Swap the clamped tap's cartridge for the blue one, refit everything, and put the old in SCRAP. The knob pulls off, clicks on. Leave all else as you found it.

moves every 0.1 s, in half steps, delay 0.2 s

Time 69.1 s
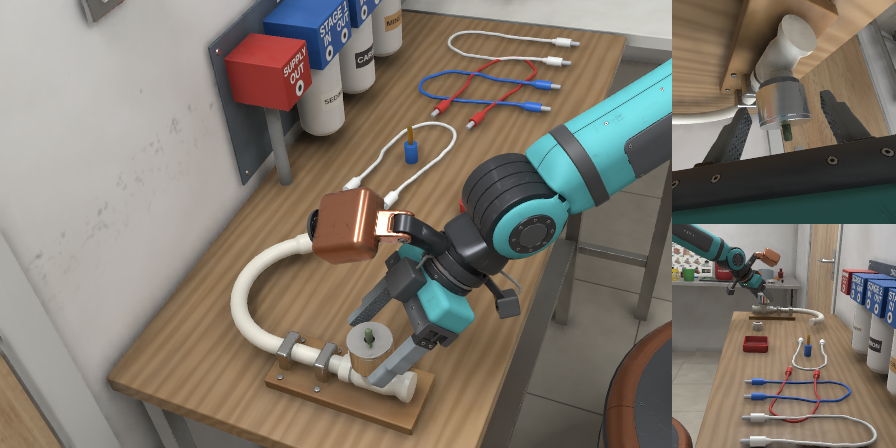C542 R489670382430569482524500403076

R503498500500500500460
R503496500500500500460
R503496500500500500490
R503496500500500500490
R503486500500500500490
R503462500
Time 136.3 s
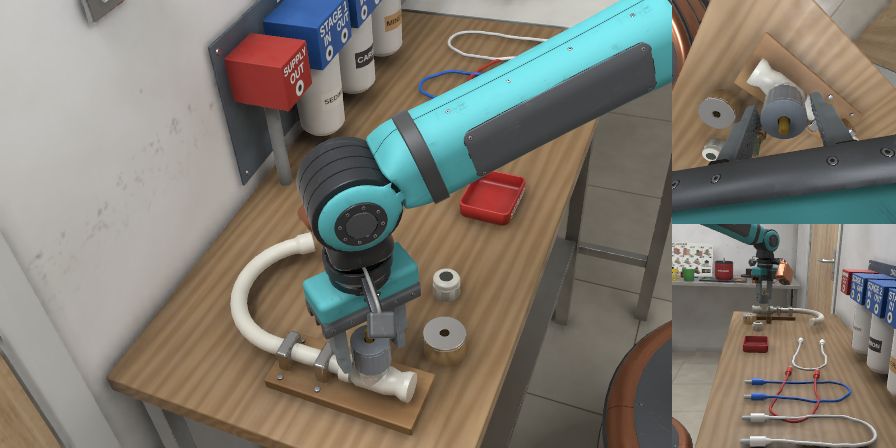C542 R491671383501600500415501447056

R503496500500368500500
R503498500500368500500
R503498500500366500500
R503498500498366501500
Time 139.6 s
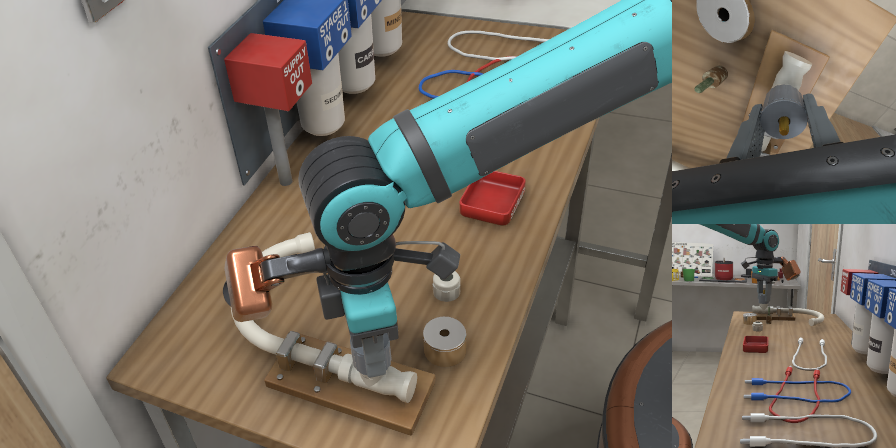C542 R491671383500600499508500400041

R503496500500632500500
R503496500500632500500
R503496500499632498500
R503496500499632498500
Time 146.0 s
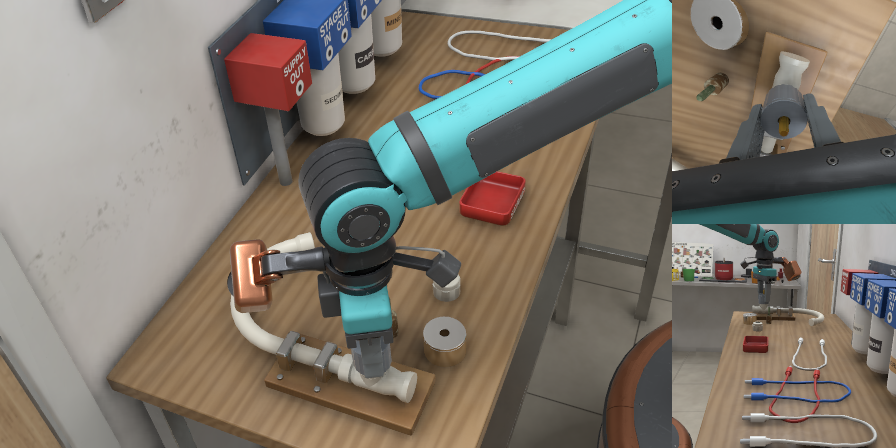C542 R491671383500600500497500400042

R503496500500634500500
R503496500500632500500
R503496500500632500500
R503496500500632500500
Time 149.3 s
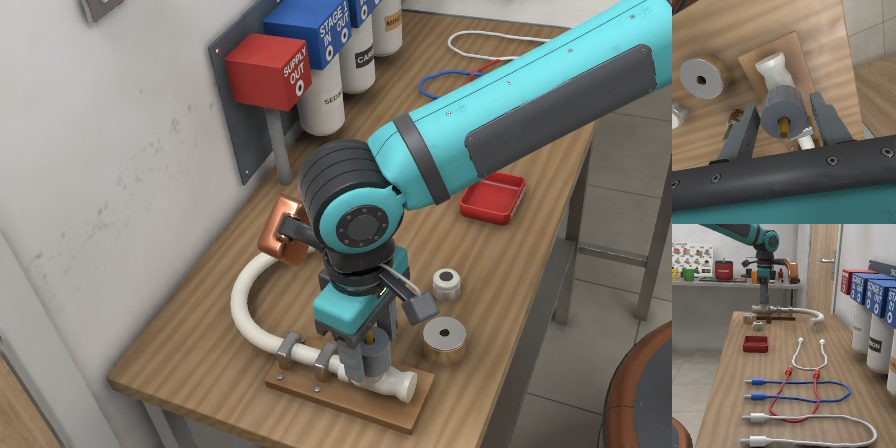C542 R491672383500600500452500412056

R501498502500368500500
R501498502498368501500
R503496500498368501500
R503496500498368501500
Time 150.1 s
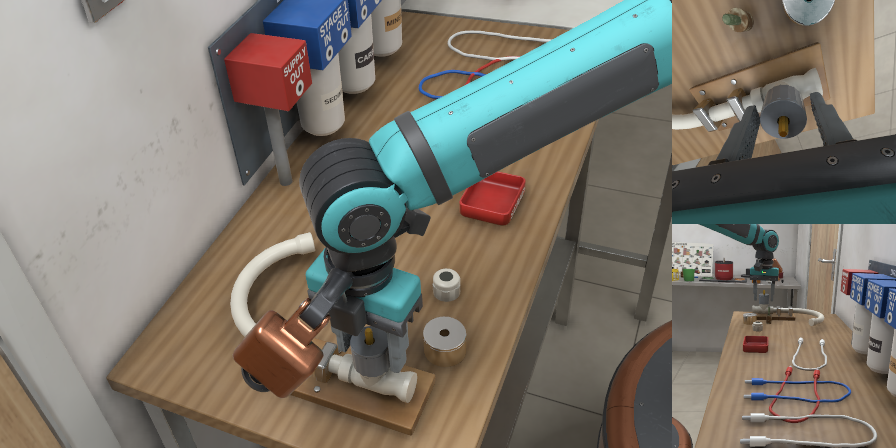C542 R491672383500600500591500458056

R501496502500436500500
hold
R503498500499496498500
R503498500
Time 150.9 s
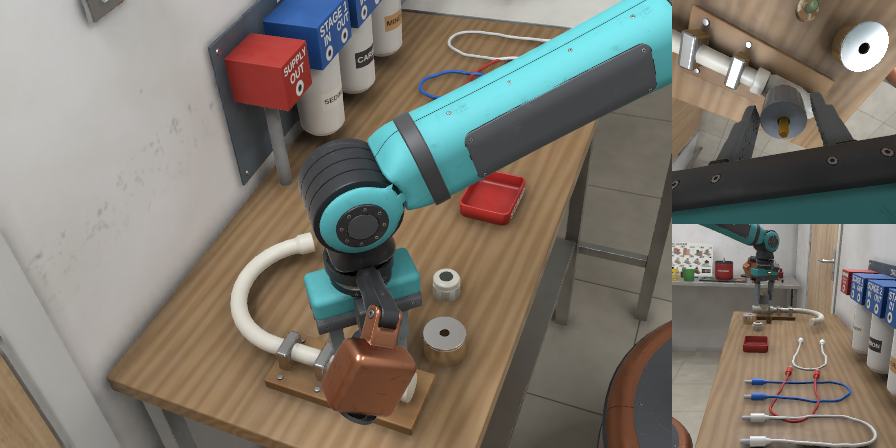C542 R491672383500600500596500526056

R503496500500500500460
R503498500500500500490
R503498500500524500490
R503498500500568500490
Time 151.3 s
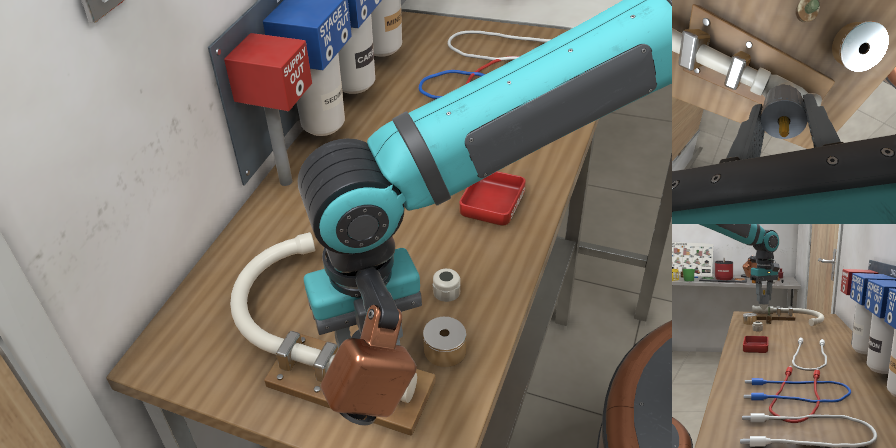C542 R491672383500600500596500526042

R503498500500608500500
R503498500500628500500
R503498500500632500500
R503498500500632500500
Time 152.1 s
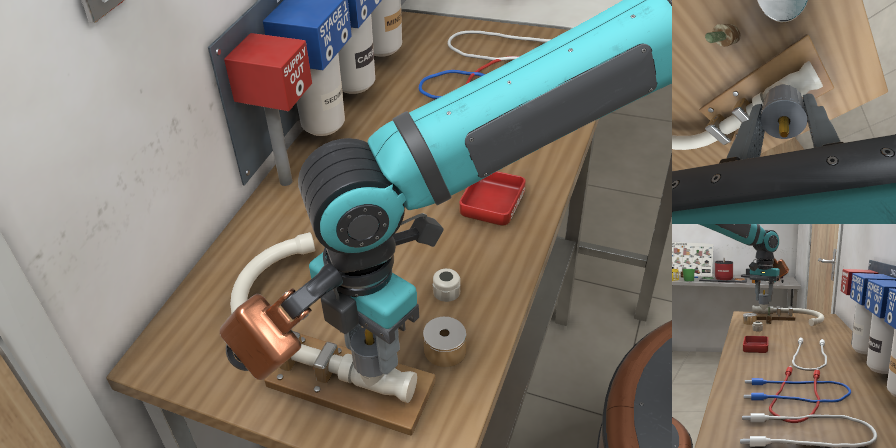C542 R491672383500600500564500423041

R503498500500632500500
R503498500500632500500
R503498500500632500500
R503498500500634500500
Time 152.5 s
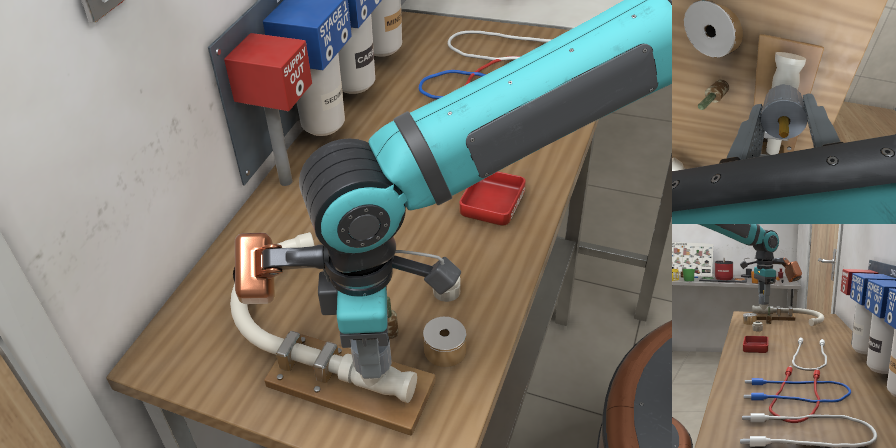C542 R491672383500600500487500401041

R503498500500632500500
R503498500500632500500
R503496500499632498500
R503496500499634498500
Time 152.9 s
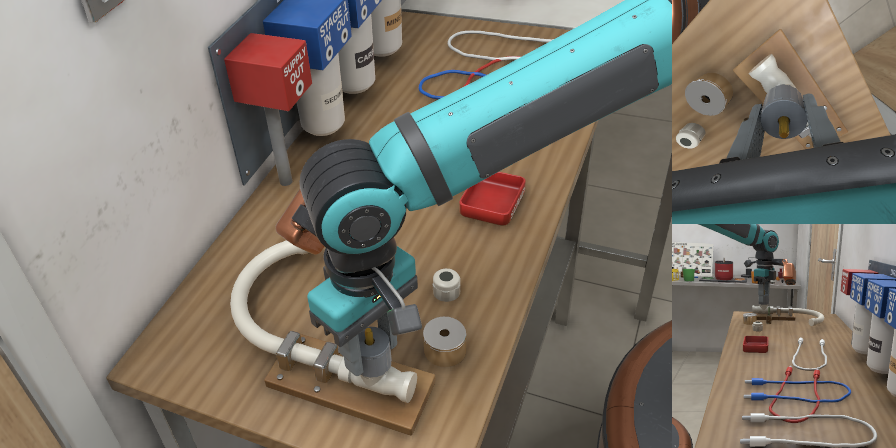C542 R491672383500600500419500442041

R503496500499634498500
R503496500500632500500
R503496500500632500500
R503496500499632498500
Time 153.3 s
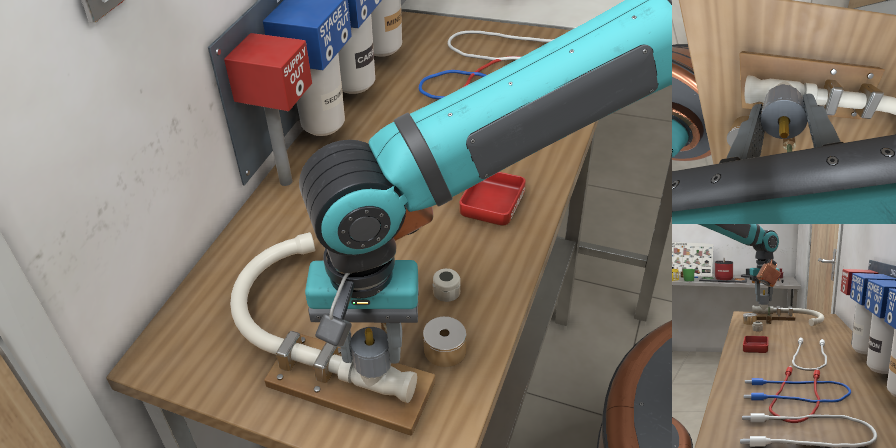C542 R491672383500600500402500520041

R503496500499610498500
R503498500498570501490
R503498500500530500490
R503498500500510500490
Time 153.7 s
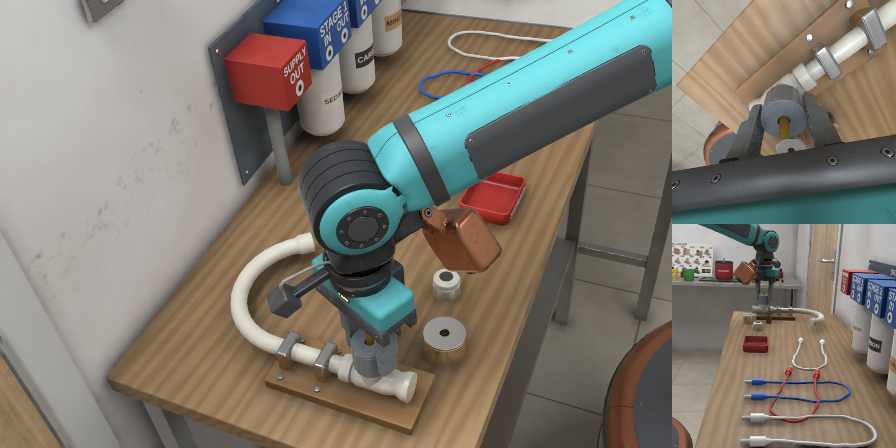C542 R491672383500600500443500582042

hold
hold
R503498500500504500500
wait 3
R503498500500504500534
hold
hold
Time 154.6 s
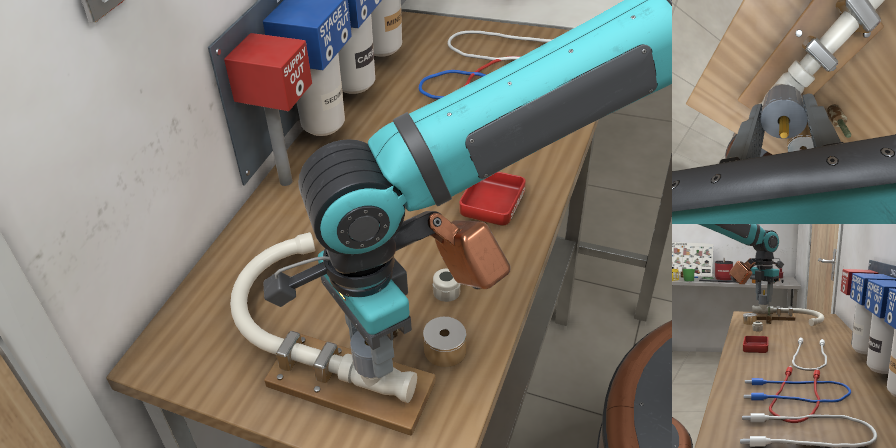C542 R491672383500600500452500588042

hold
hold
hold
R503482500
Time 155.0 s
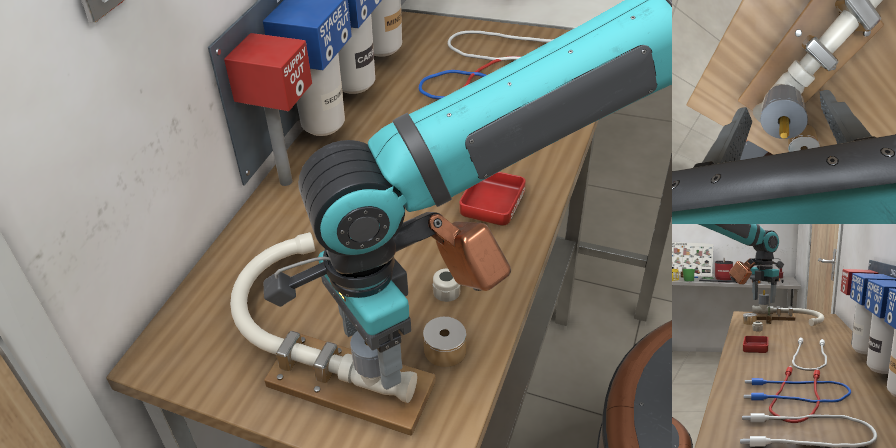C542 R491672383500600500454500589076

R503458500
R507434502498488504500
R513426507497466510500
R526442513499436518500
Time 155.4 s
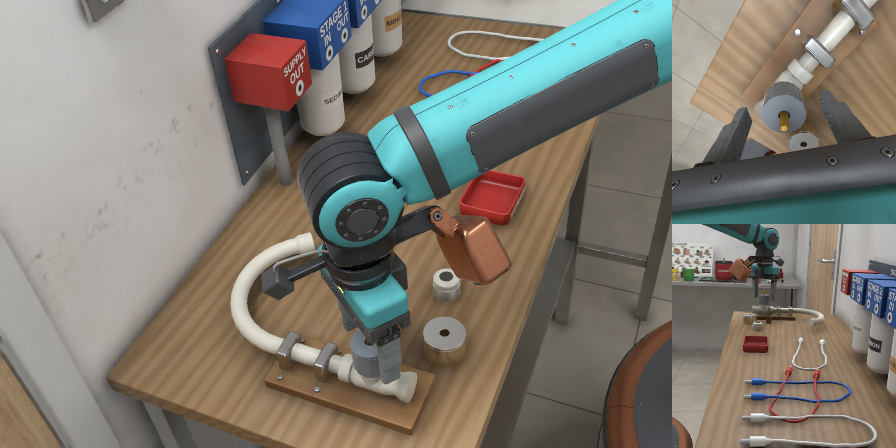C542 R491668383500600500454500589076

R534466517501408527500
R540490519506390533500
R543504522511384537500
R543510522518384539500
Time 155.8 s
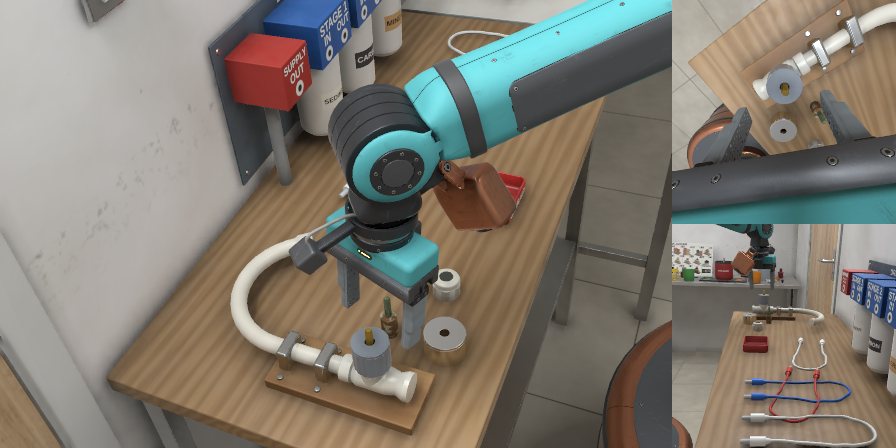C542 R495659385489599497422493563076

R543512522525384541500
R543512522531386542500
R544510524536388543500
R544510524543392545500
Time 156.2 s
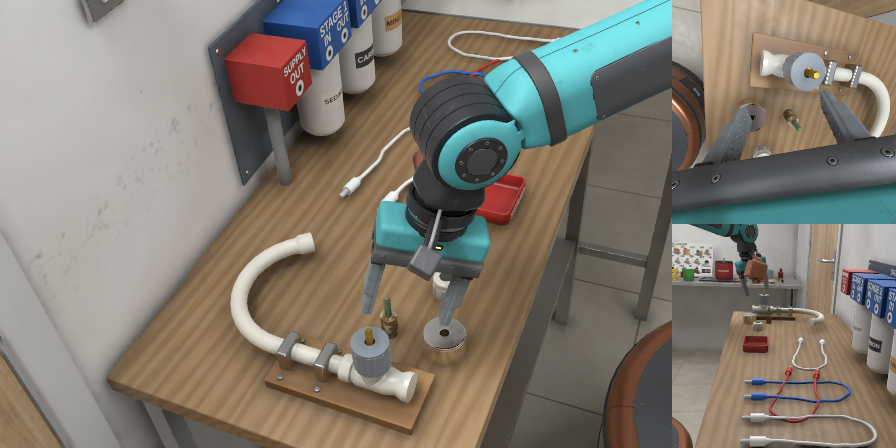C542 R502662389469595493405469495076

R544512524549394546500
R544516524554398546500
R544518524559402545500
R544528524563406547500
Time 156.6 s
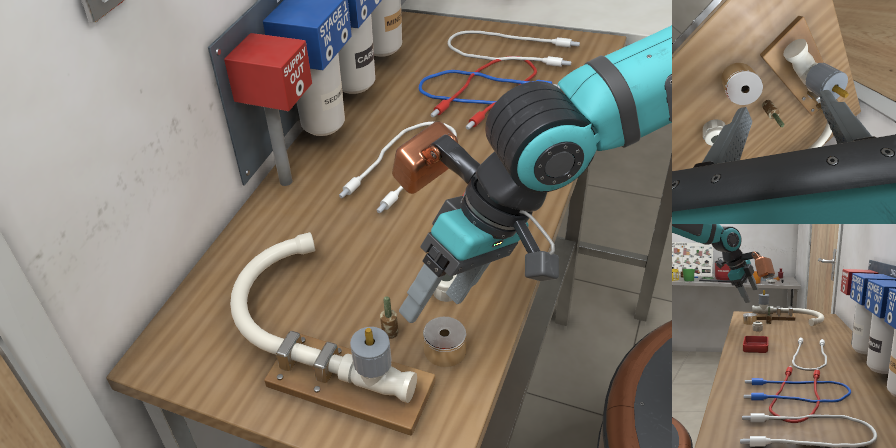C542 R510664393450586490442458430076

R543542522566410548500
R538552519558426541500
R526556513542452528500
R515546506524476514500
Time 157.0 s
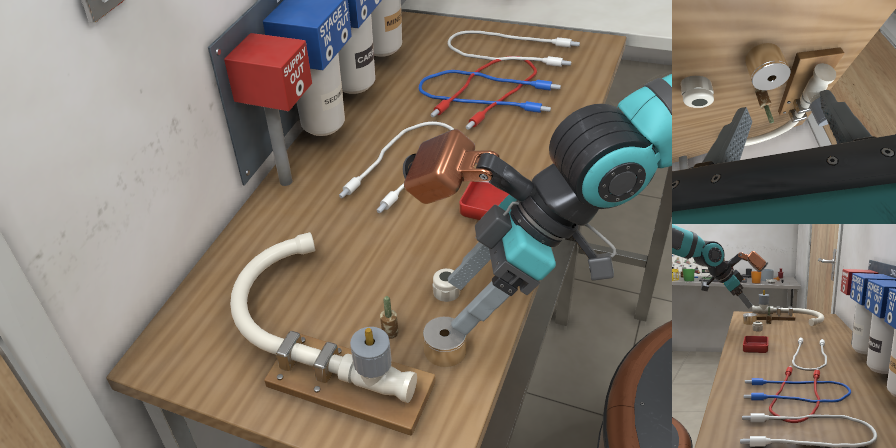C542 R517670397434574487502484401076

R506528501509490505500
hold
hold
hold
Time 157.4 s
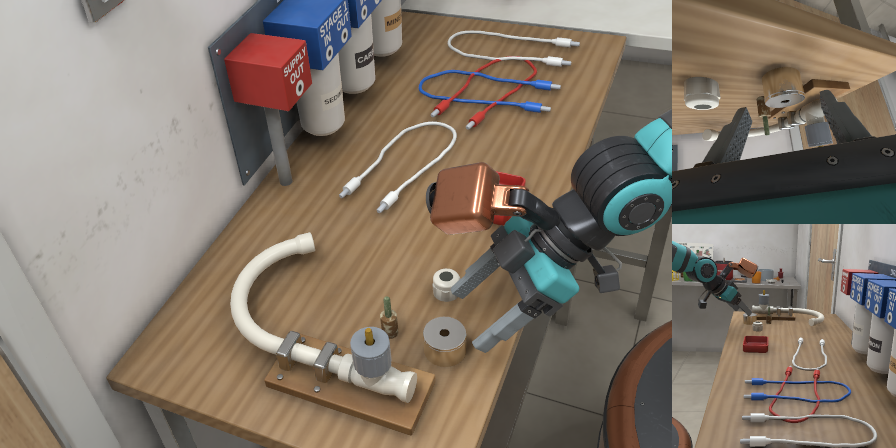C542 R519678398429569487519500402076

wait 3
R499498498
hold
hold
R502498499
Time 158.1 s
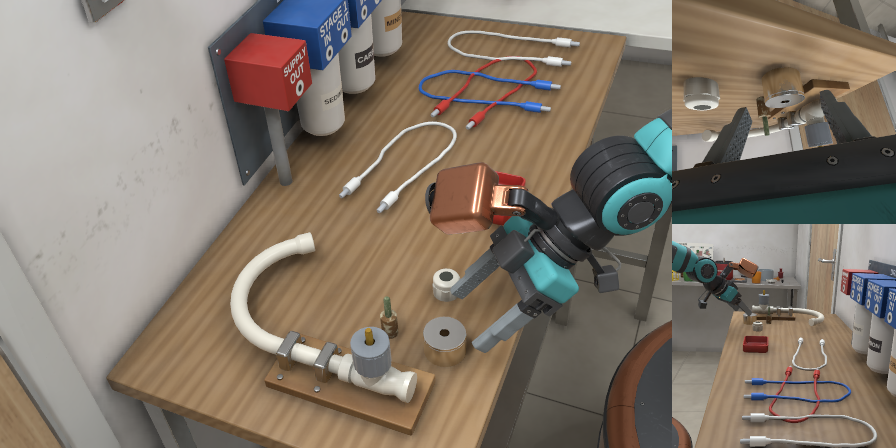C542 R519678398429569486519500402076

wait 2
R490510497
R478522495
R468534492
R465536492
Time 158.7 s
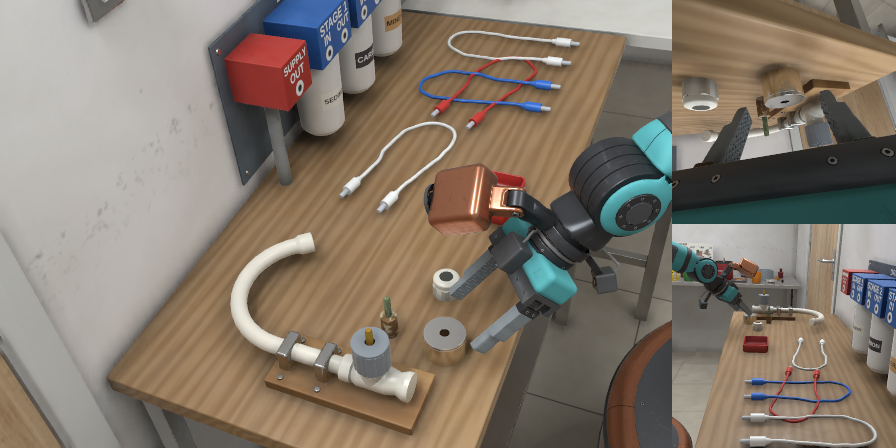C542 R518678398429569486519500402076

R469532494
R473526495
R485516497
hold
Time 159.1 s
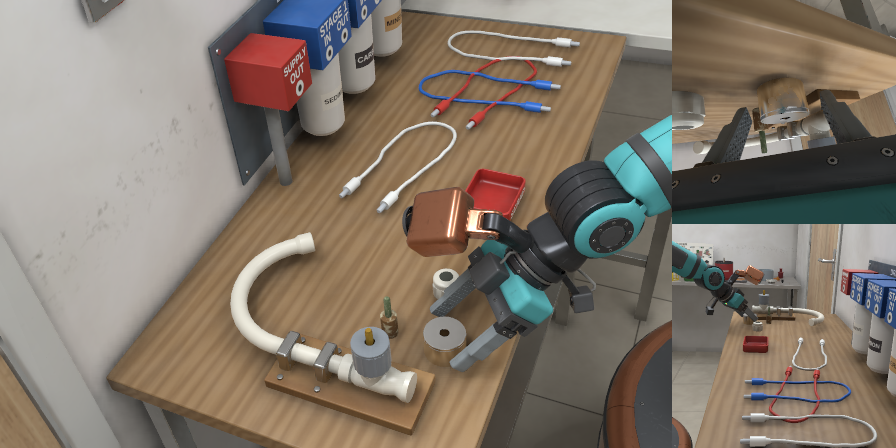C542 R512685397429570486519500402076

hold
hold
R502498499501500502460
R502498499501500502460
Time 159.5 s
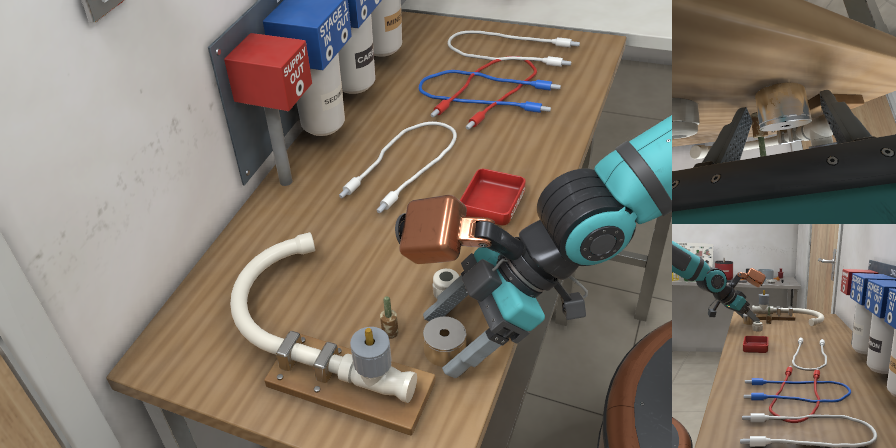C542 R511686396429570486519500402076

R502498499500500500460
R503498500500500500490
R503494500500500500490
R502472499500500500490
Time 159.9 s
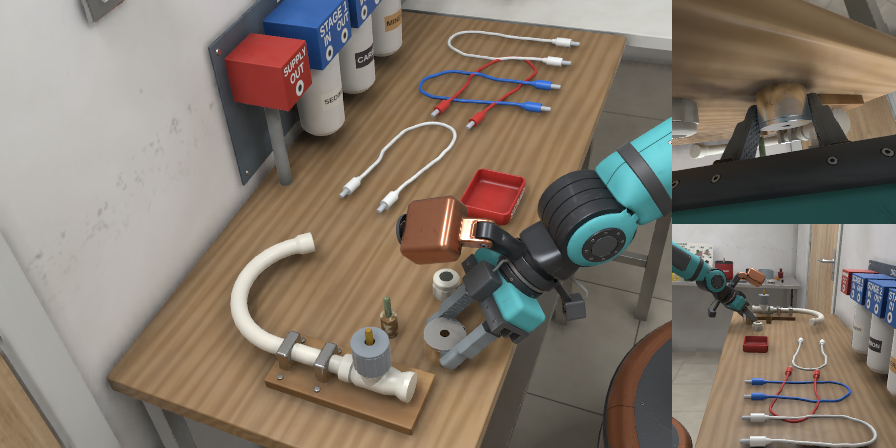C542 R511686396429569487519500402050

R500446500
R498418497
R492404493
R480394485500498500500
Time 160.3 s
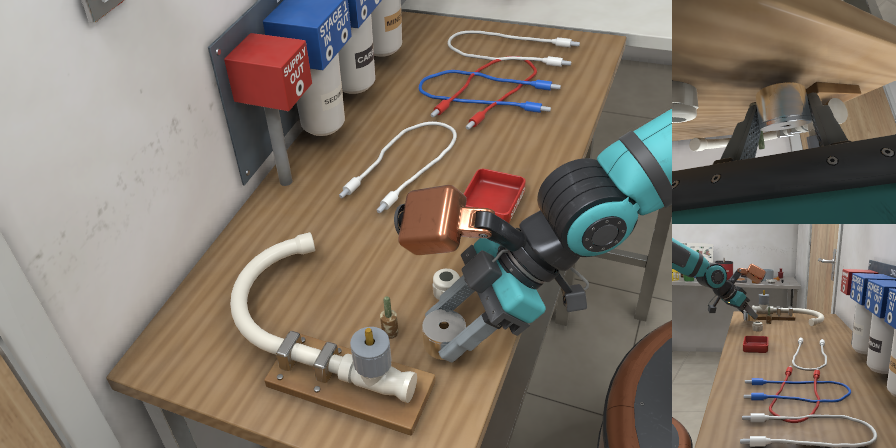C542 R510681396429570487519500402050

R465396474
R442406462500494500500
R423420448500494503500
R414440443500492503500
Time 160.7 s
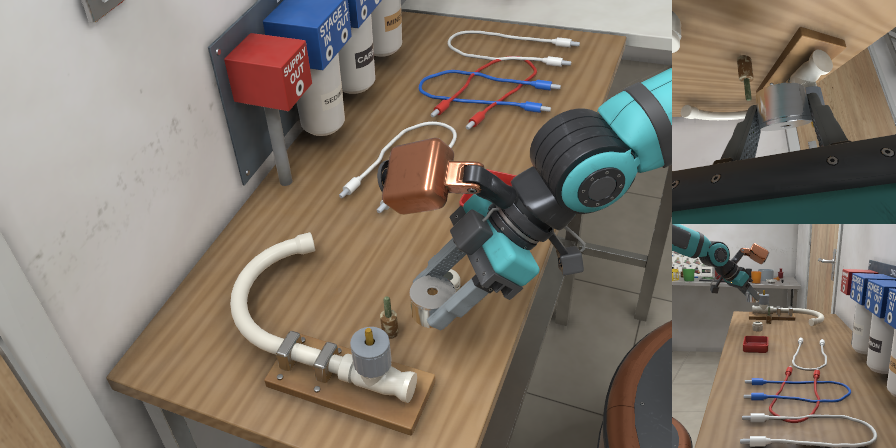C542 R506663394430570486519500402050

R420460444500492503500
R442490459
R467514475
R490520490
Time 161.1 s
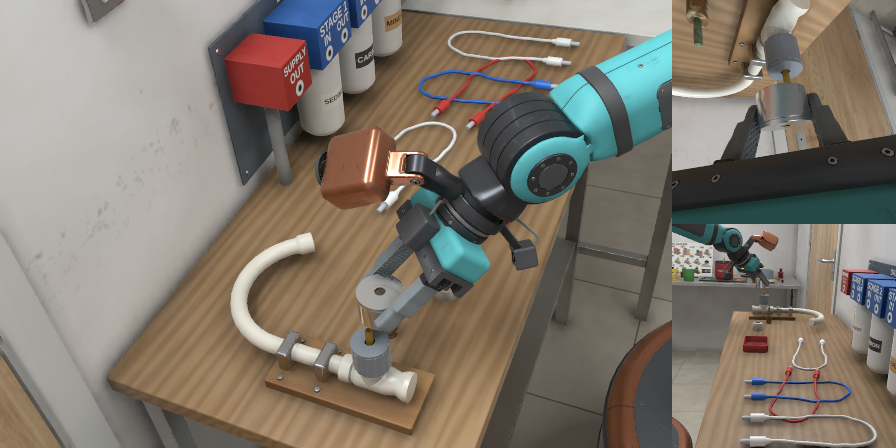C542 R492654384430569483524500403050

hold
R503502500
hold
hold
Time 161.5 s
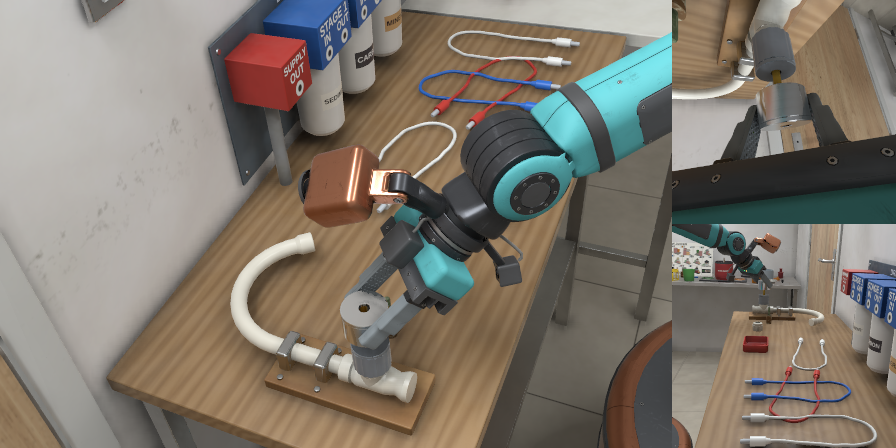C542 R489656382430569482525500403050

hold
hold
R504496502
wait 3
R503516500
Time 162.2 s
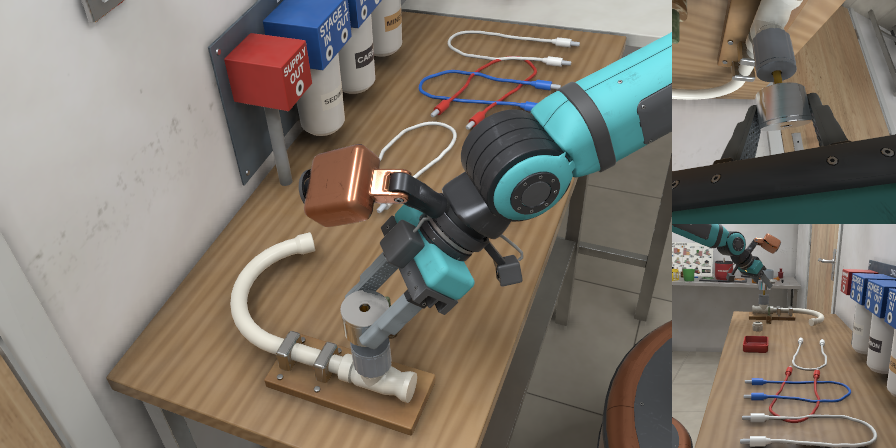C542 R489656382430569482525500403050

R504532502
R504540502
R503530500
hold
R503504500
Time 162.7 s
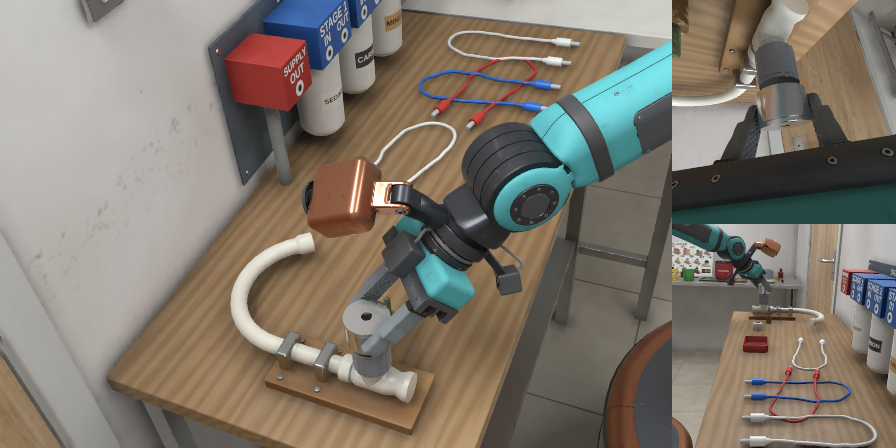C542 R489661383430569482525500403050

R503498500
hold
hold
R503514500
R503528500
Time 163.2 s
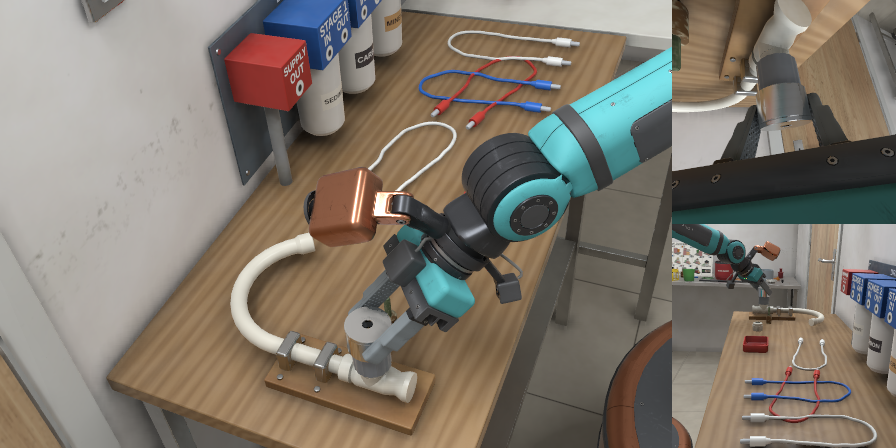C542 R489663382430569482525500403050

R503536500
R502528499
R503518500
hold
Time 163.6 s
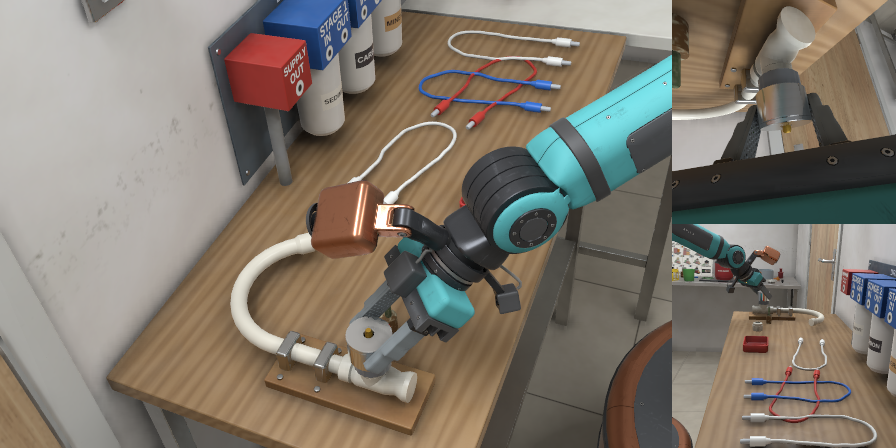C542 R489668382430569482525500403050

hold
hold
R501500502500500500515
hold
hold
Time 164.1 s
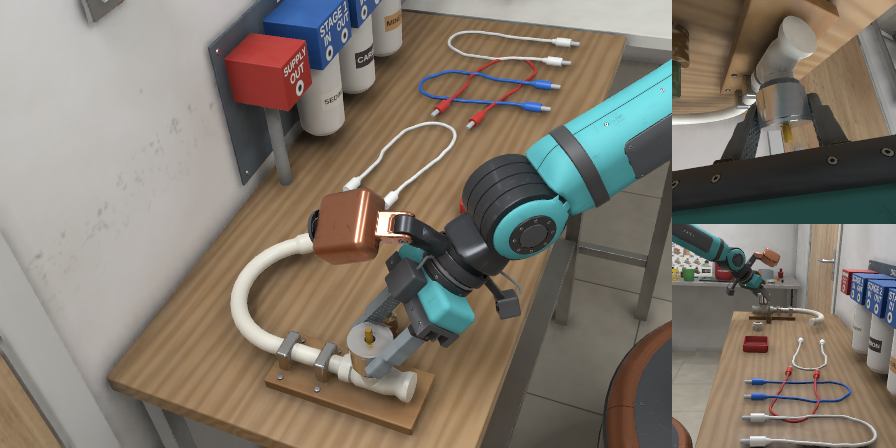C542 R489670382430569482525500403050

R502496499
R504492499
R512476503
R523456507
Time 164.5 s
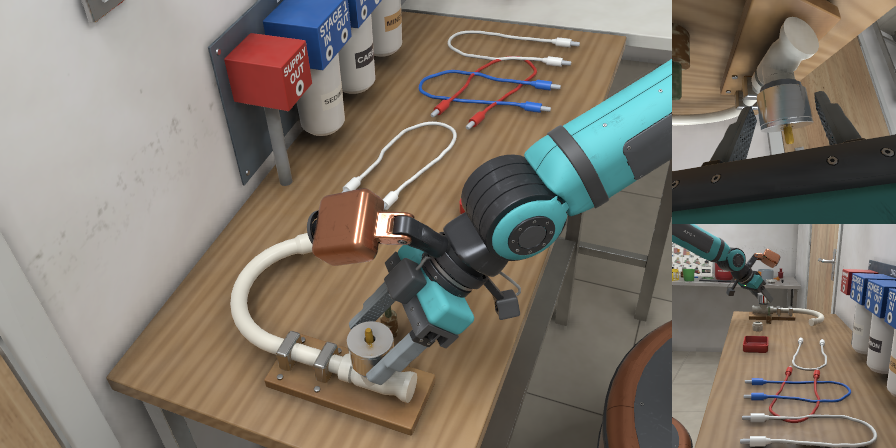C542 R489670383430569482525500403065

R537436514
R546428522500502500500
R555432541500506500500
R564442559500512500500
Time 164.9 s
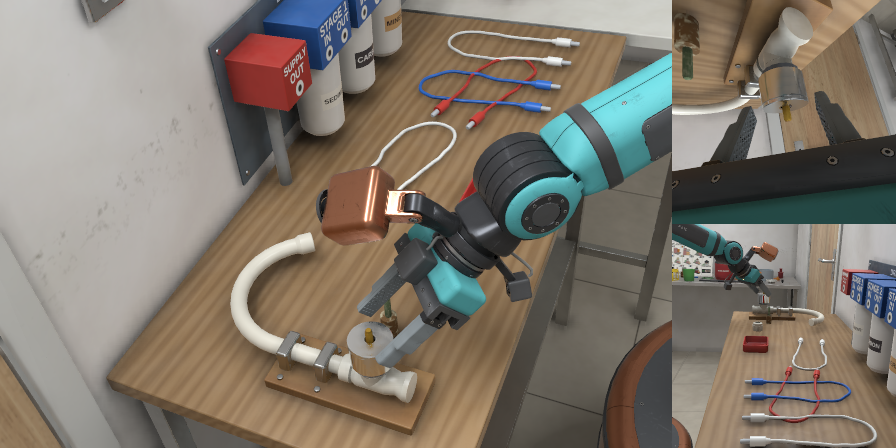C542 R493663384430569482525500403065

R573460583500516500500
R578480599500520500500
R578500609502520499500
R577516610502522499500
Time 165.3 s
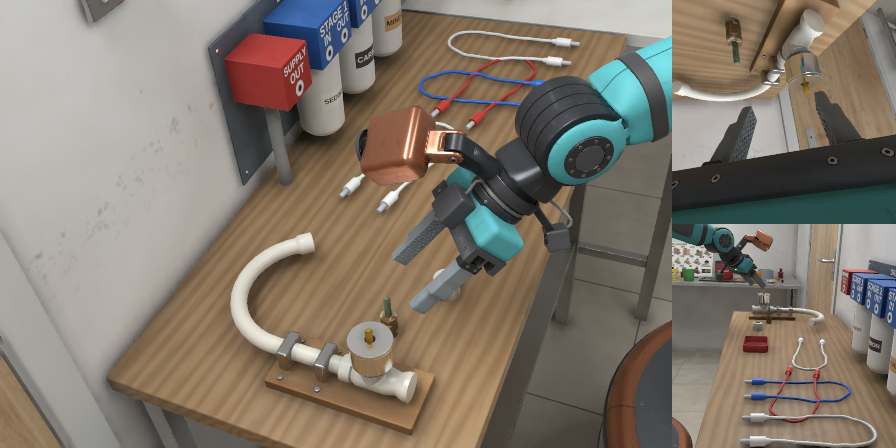C542 R504654395429569487518500402065

R569542601502520499500
R562570588502518499500
R545596564502514499500
R531606542
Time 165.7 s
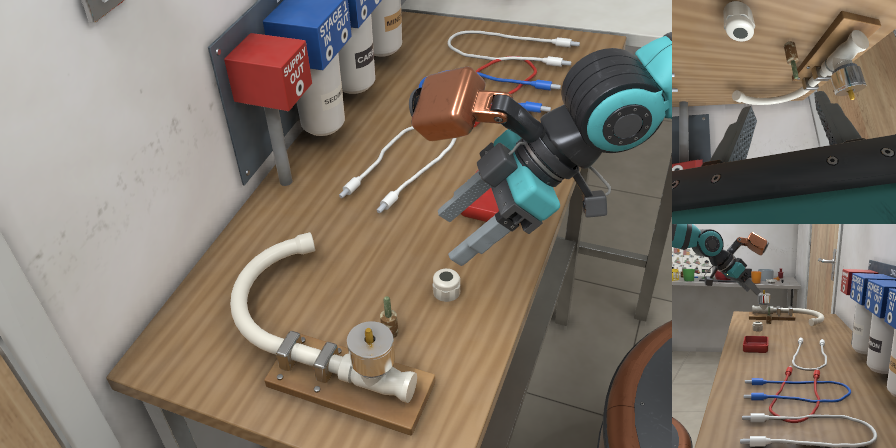C542 R517658414428569496506499400065

R516594520
R507570509500502500500
R502538503
hold
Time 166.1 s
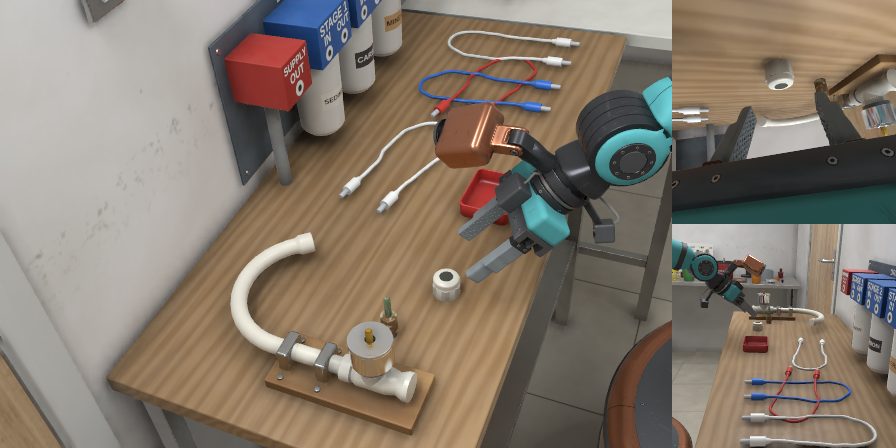C542 R522675421428569499501500400065

hold
hold
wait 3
R500498497
hold
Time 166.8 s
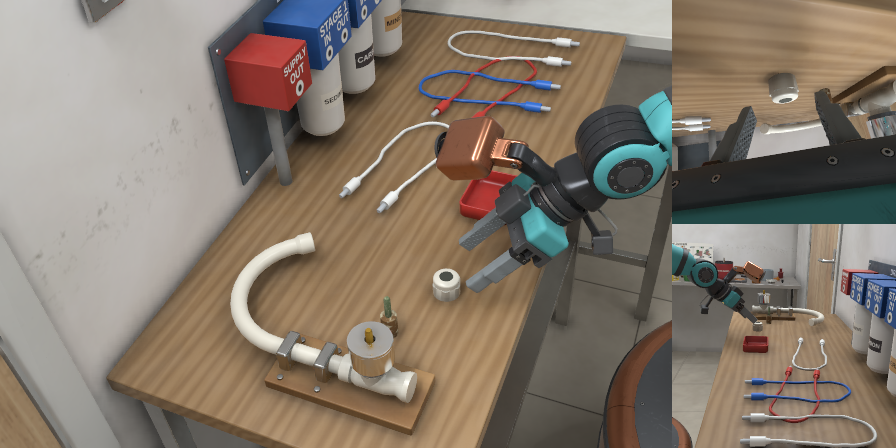C542 R522678421428569500500500400065

hold
hold
R489510499
R477522500
R466534499
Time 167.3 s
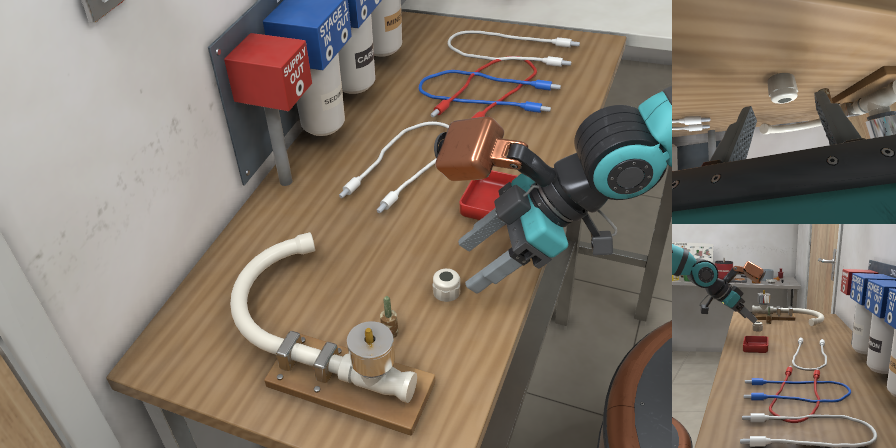C542 R522678421428569500500500400065

R463536499
R466532499
R472526500
R484514500
